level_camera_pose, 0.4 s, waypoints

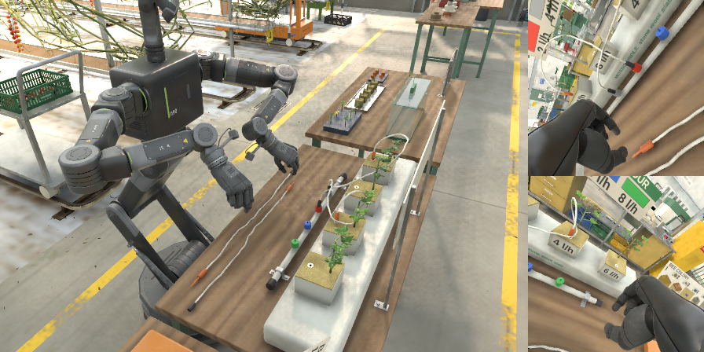R -73 695 883, 5 100 -5, 77 -7 -63, 11, tips 15 28 124, 15 65 125, 6 44 74, -10 40 66, -21 39 60. L 82 822 1254, 18 93 32, -91 3 42, 10, tips 15 -29 124, 15 -65 125, 6 -44 74, -10 -40 66, -21 -39 60. Base. Camera 917, -1 56 83, 100 1 0
R482674471505600495577493437011t500500500i500500500m500500500r500500500l500500500 L521705563518593532409503542010t500500500i500500500m500500500r500500500l500500500 B500500500

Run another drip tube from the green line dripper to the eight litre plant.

R463686448490597477583496444011i499500500r500500501l501500499 L519708561522589541412500548010t500500499i499500500l501500499
